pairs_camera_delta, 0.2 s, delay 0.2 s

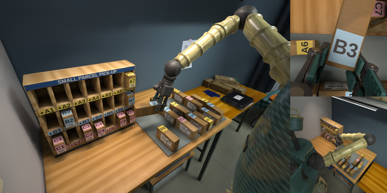R 73 56 821, -29 86 41, -34 -50 80, 42. Base. Camera 649, 4 -86 -51

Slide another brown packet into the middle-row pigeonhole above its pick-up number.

position x=-58 y=+39 z=-65 rotation rx=-2.7 ry=+12.0 rz=+16.5 grip=-4 | base forward=+0 left=+0 turn_left=+0.0
